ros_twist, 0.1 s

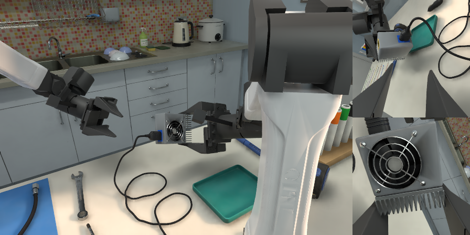R 396 -111 118, 34 88 -33, 49 14 86, 70. L 341 41 141, -8 -96 -26, -40 27 -88, 48. Camera -135 -246 412, 87 24 -43, 26 -97 -3

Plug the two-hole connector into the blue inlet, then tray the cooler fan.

right_twist: {linear: {x: -0.004, y: -0.056, z: -0.019}, angular: {x: -0.43, y: 0.15, z: 0.11}}
right_gripper: {position: 0.060}
left_twist: {linear: {x: -0.010, y: 0.054, z: 0.009}, angular: {x: 0.26, y: -0.13, z: -0.13}}
left_gripper: {position: 0.048}
